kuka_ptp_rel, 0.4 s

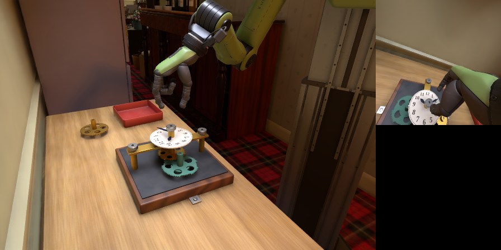R joints -2 24 126 -94 53, 442 -292 198, 8 9 -99, 73 -68 0, 23, tips 15 20 124, 15 73 125, 6 44 75, -10 41 66. Torso joints 818. Base. Camera 869 114 430, -69 -57 -44, -64 77 1

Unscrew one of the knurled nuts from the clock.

PTP_REL {A1 -5.32, A2 0.01, A3 -5.33, A4 13.47, A5 9.56}
GRIP(22.7)
